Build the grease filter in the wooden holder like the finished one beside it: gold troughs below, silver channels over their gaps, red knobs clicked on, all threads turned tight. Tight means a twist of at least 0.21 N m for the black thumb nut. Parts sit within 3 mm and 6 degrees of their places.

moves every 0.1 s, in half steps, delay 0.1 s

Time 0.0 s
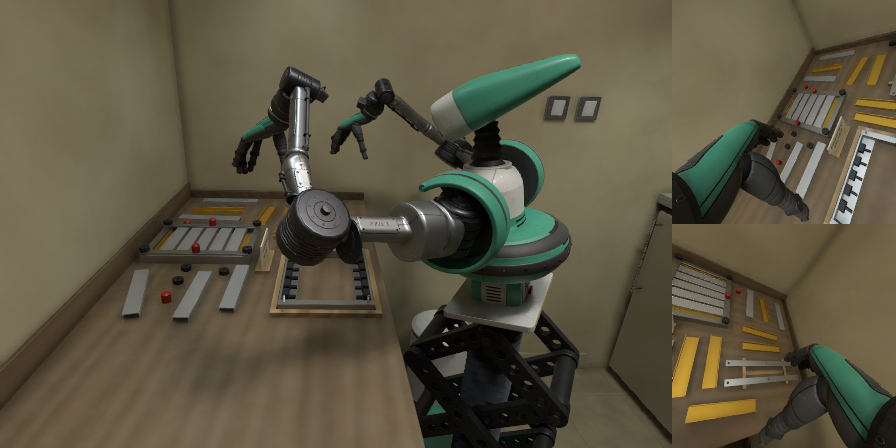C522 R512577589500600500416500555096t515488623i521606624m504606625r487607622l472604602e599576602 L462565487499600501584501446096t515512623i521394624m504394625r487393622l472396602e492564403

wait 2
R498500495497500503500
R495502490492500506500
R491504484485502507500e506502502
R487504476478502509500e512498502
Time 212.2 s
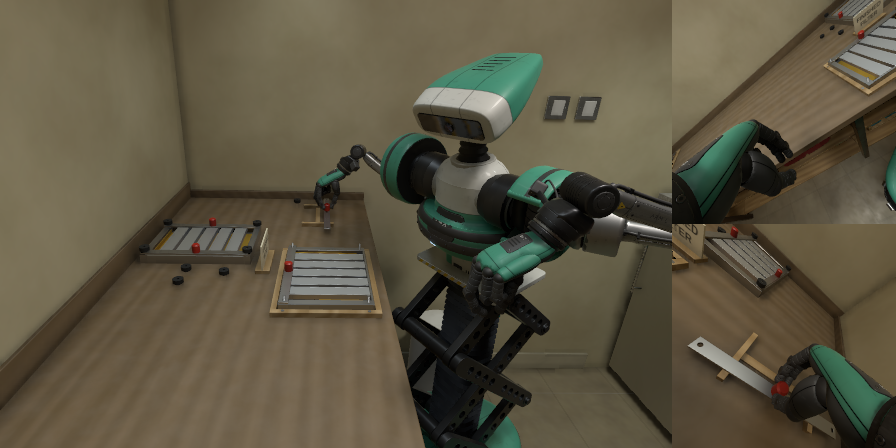C522 R495632615499600500400499497014t515531624i523559625m506560625r490543556l478542551e586624591 L564594398500600500600500504016t515469625i523439626m507438626r490460566l479461559e667571406

hold
hold
hold
R500506500
R498504499
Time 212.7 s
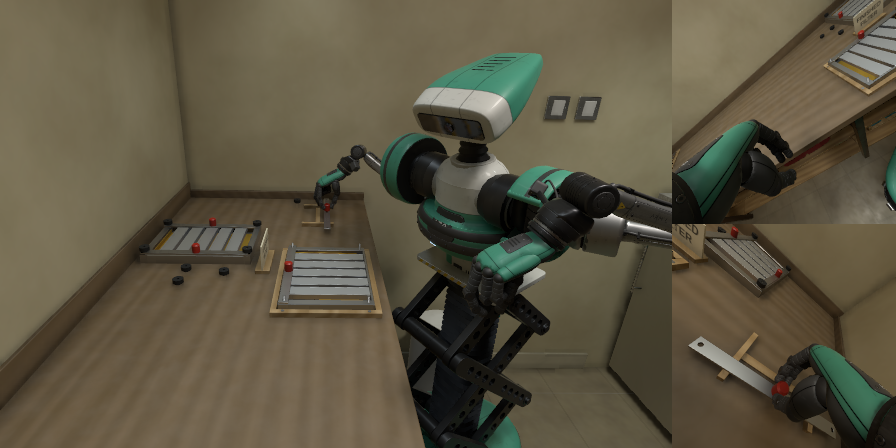C522 R495632615499600500400499497014t514531624i523559625m507561626r490543556l478542551e587625591 L564594398500600500600500504016t515469625i523439626m507438626r490460566l479461559e667571406

R499504502
R501504503
R504504501
R506504500
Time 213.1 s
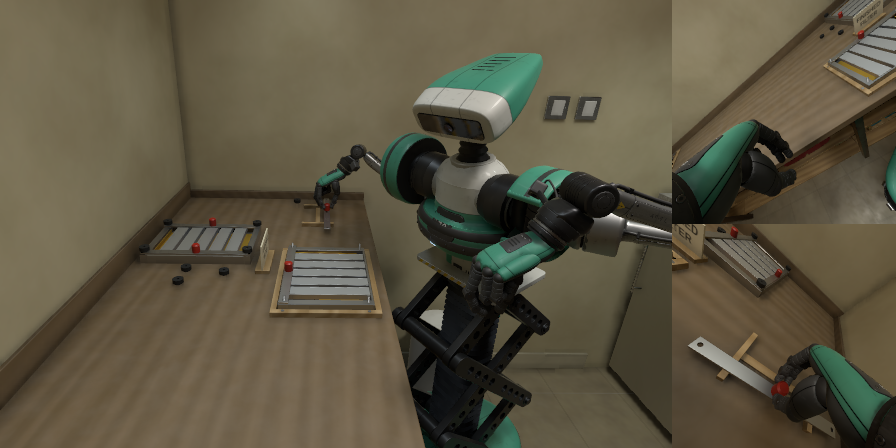C522 R495632615499600500400499497014t514531624i523559625m507561626r490543556l478542551e587624591 L564594398500600500600500504016t515469625i523439626m507438626r490460566l479461559e667571406

hold
R505504498t502517495m499491497
R503504497
R501504496
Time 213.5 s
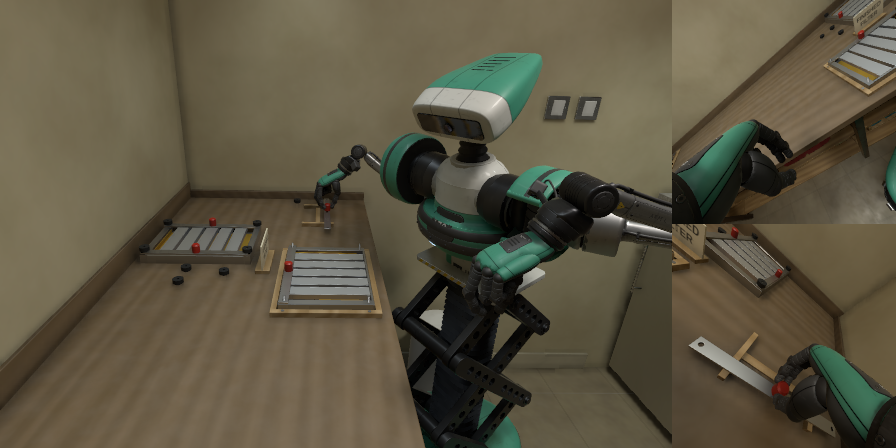C522 R496632615499600500400499497014t514531624i523559625m506561626r490543556l478542551e587625590 L563594398500600500600500504016t515469625i523439626m507438626r490460566l479461559e667571406

R499504496
hold
R497504497
R496504499
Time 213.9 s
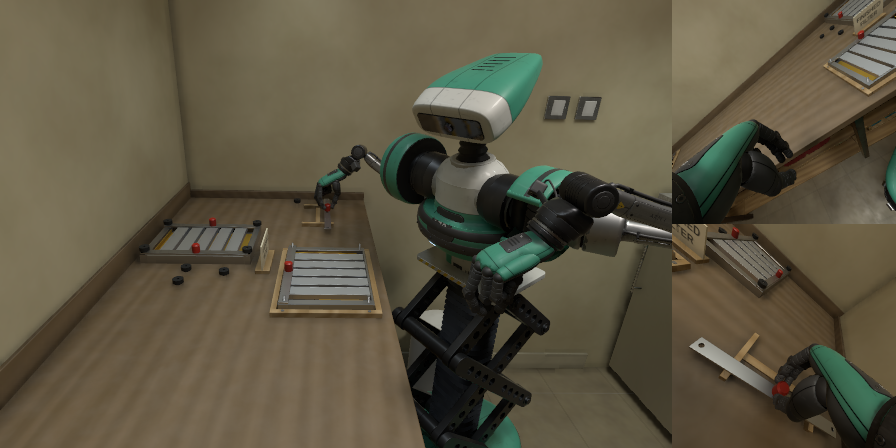C522 R495632614499600500400499497014t513531624i523559625m506561626r490543556l478542551e587625590 L563594398500600500600500504016t515469625i523439626m507438626r490460566l479461559e667571406

R496504501
R497504503
hold
R499504504
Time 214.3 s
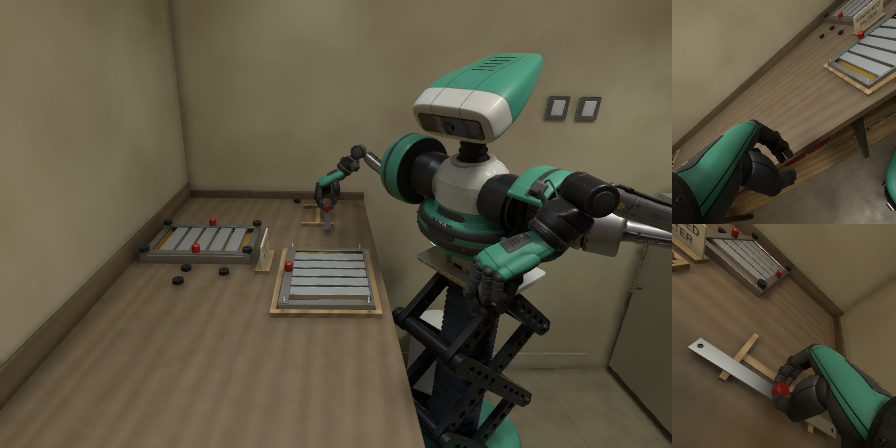C522 R495632614499600500400499497014t514531624i523558625m506560626r490543556l478542551e586624591 L564594398500600500600500504016t515469625i523439626m507438626r490460566l479461559e667571406

R501506503
R502508501
R503508499
hold
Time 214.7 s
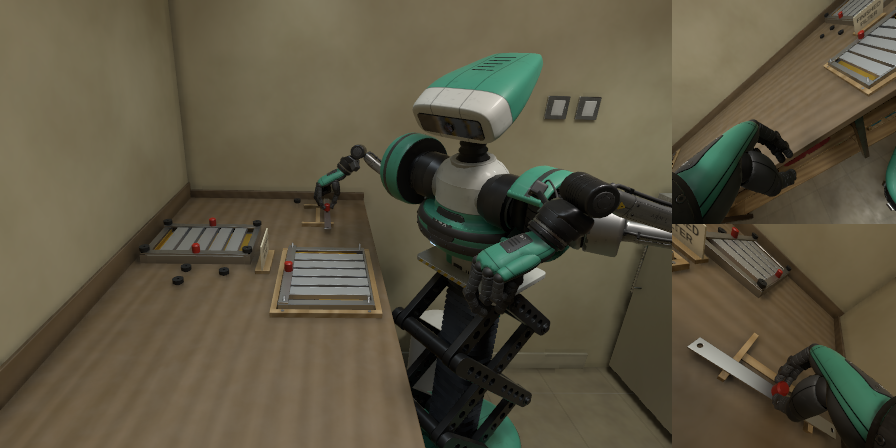C522 R495632614499600500400499497013t514531624i523559625m506561626r490543556l478542551e587625591 L564594398500600500600500504016t515469625i523439626m507438626r490460566l479461559e667571406

hold
R501506503
R499504502
R501504503
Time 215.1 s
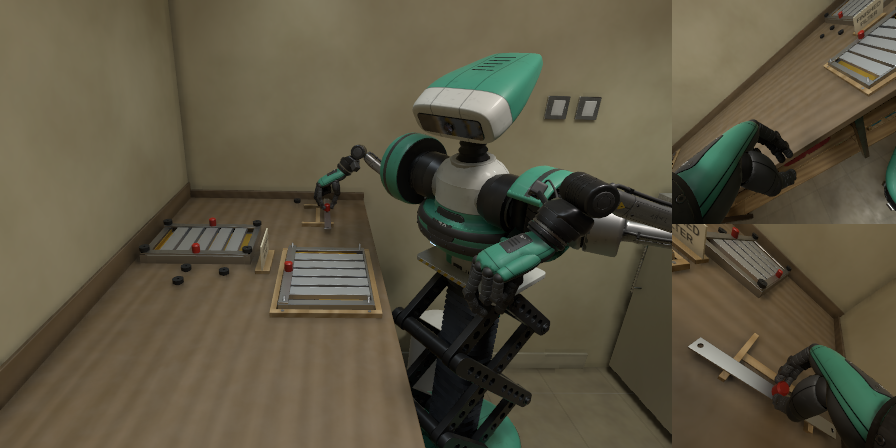C522 R495632614499600500400499497014t514531624i523558625m506561626r490543556l478542551e587625591 L564594398500600500600500504016t515469625i523439626m507438626r490460566l479461559e667571406

R503504503
R506504502
R506504500
R506504500
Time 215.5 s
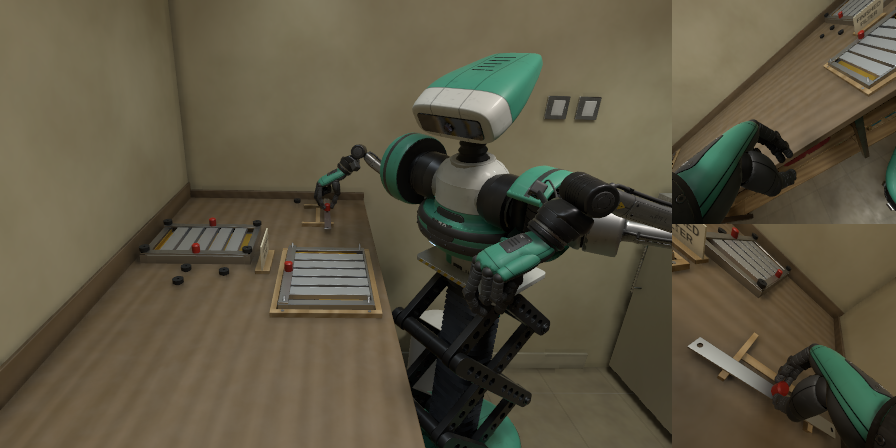C522 R496631615499600500400499497014t514531624i523559625m506561626r490543556l478542551e587625590 L563594398500600500600500504016t515469625i523439626m507438626r490460566l479461559e667571406

R505504498
hold
R501506496
R499504497
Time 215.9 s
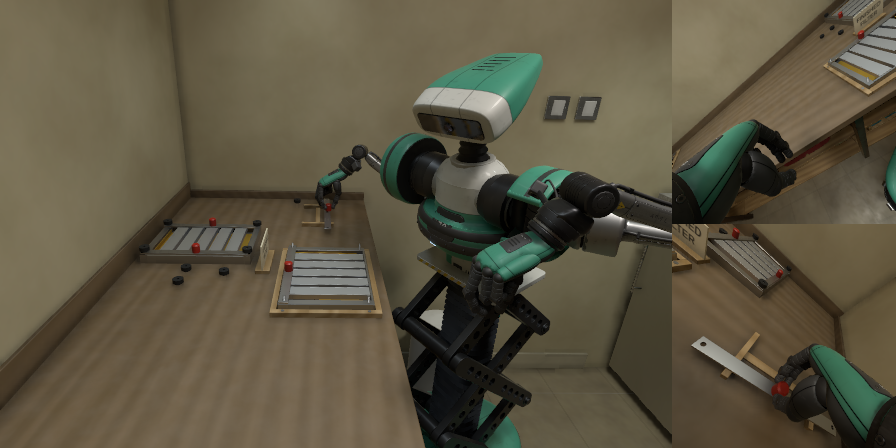C522 R496631614499600500400499497014t514531624i523558625m506561626r490543556l478542551e588625590 L564594398500600500600500504016t515469625i523439626m507438626r490460566l479461559e667571406

R497504497t503517494
R494504498
R494504500
hold
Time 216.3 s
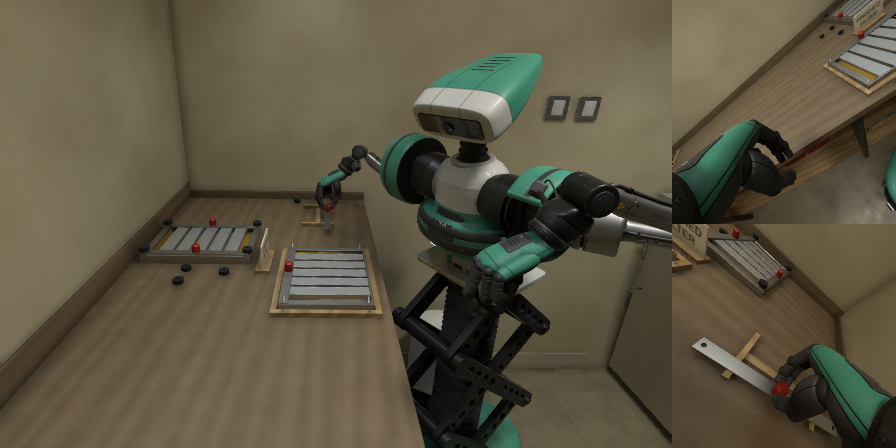C522 R496632614499600500400499497014t515531624i523558625m506560626r490543556l478542551e587625590 L564594398500600500600500504016t515469625i523439626m507438626r490460566l479461559e667571406

R497504503
R496504505
R498504506
R501506503
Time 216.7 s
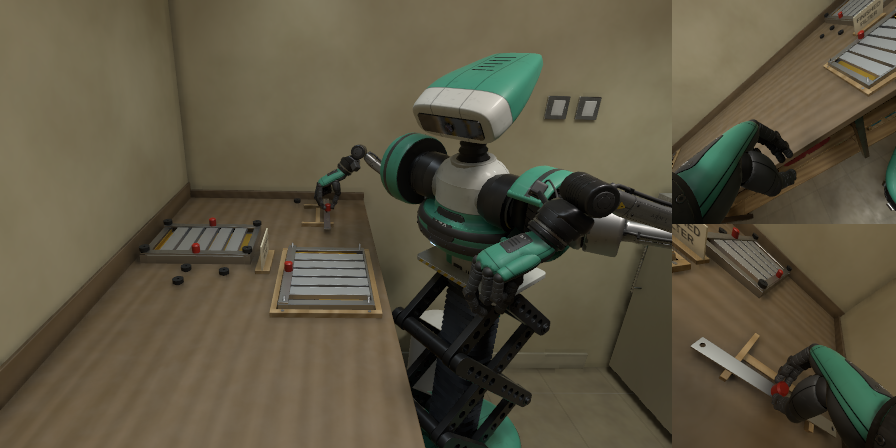C522 R495632614499600500400499497014t515531624i523558625m506560626r490543556l478542551e587625591 L564594398500600500600500504016t515469625i523439626m507438626r490460566l479461559e667571406

R504508499
hold
hold
Rt500517495
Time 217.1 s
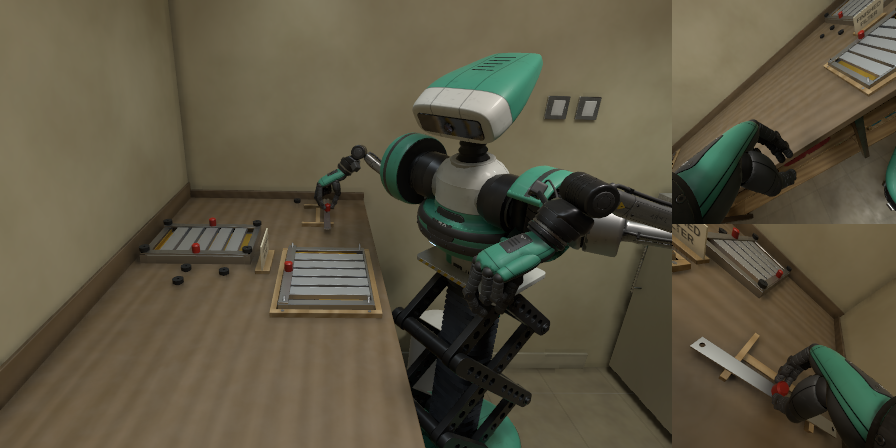C522 R496632614499600500400499497013t515531624i523559625m506560626r490543556l478542551e587625590 L564594398500600500600500504016t515469625i523439626m507438626r490460566l479461559e667571406

hold
hold
R496506505
R493504508
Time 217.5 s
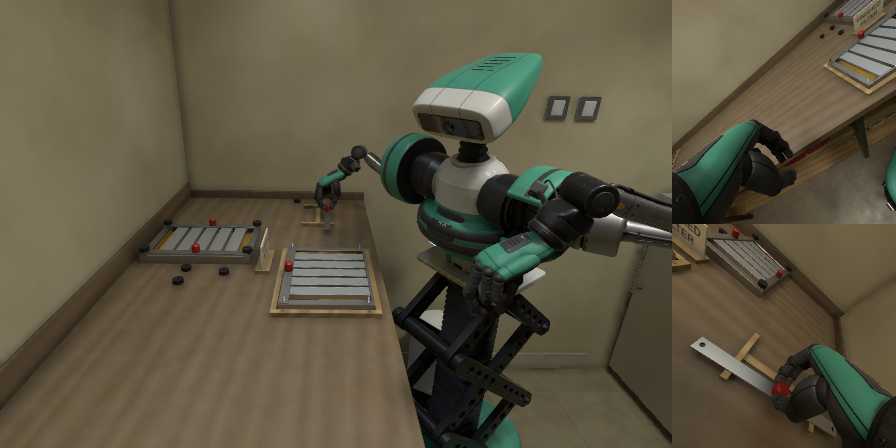C522 R496632614499600500400499497014t514531624i523558625m506560626r490543556l478542551e587625590 L564594398500600500600500504016t515469625i523439626m507438626r490460566l479461559e667571406

R495504509
R502504507
R507504504
R508502501
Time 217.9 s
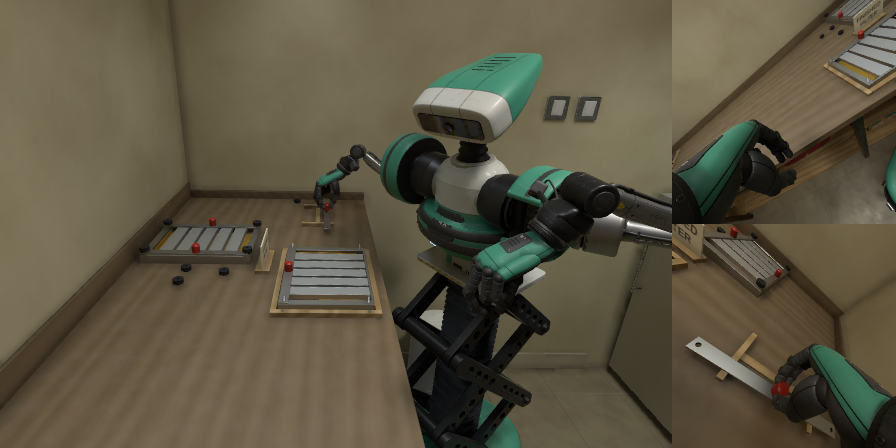C522 R495632615500600500400500497014t514531624i523558625m506561626r490543556l478542551e587624591 L563594398500600500600500504016t515469625i523439626m507438626r490460566l479461559e667571406

R508500496t501512496i499495498m501494497
R506498494
R503498492
R499500491t501512497
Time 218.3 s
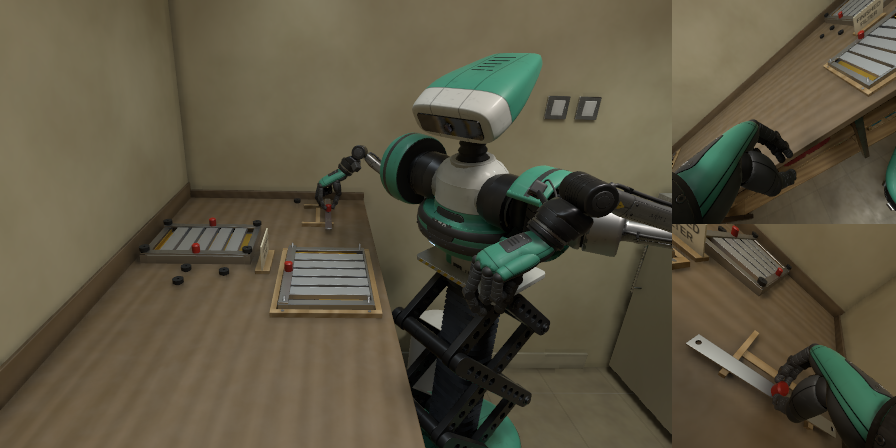C522 R496632615500600500400500497014t514531624i523559625m507561626r490543556l478542551e588625590 L563594398500600500600500504016t515469625i523439626m507438626r490460566l479461559e667571406

R496500492
R494500494
R492500497
R491500501
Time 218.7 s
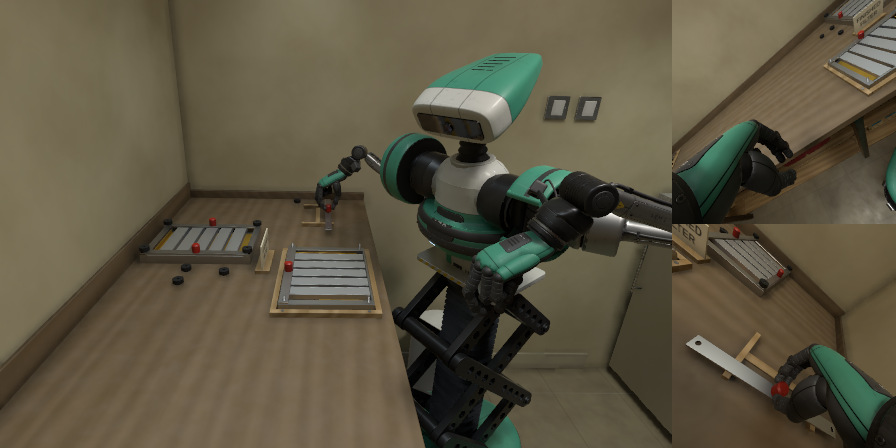C522 R495632613500600500400500497014t514530624i523559625m507561626r490543556l478542551e587625590 L563594398500600500600500504016t515469625i523439626m507438626r490460566l479461559e667571406

R492500504
R494500506
R497500508
R502500507
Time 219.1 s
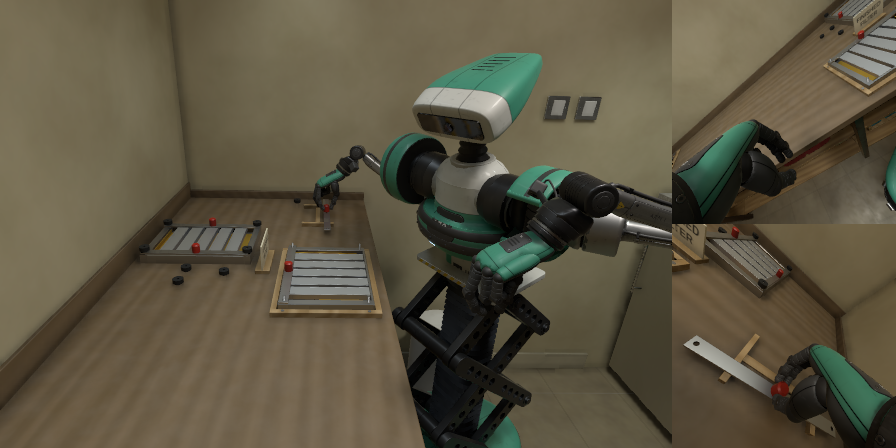C522 R494632614500600500400500497014t514530624i523559625m507561626r490543556l478542551e586625591 L563594398500600500600500504016t515469625i523439626m507438626r490460566l479461559e667571406

R505500504
R507502498
hold
hold
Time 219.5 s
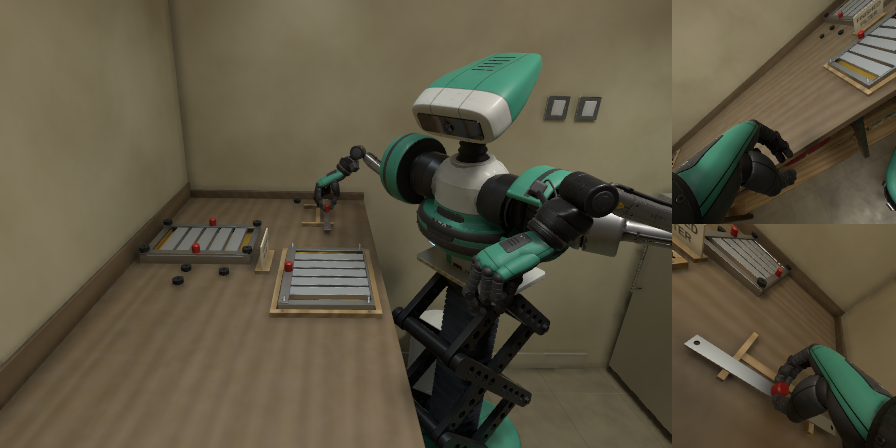C522 R495632615500600500400500497014t514531624i523559625m507561626r490543556l478542551e587625590 L563594398500600500600500504016t515469625i523439626m507438626r490460566l479461559e667571406

hold
R500502500t502518494i499492497m499491496
R502504501t503520493i498491497m499490496
R502508501
R501512498
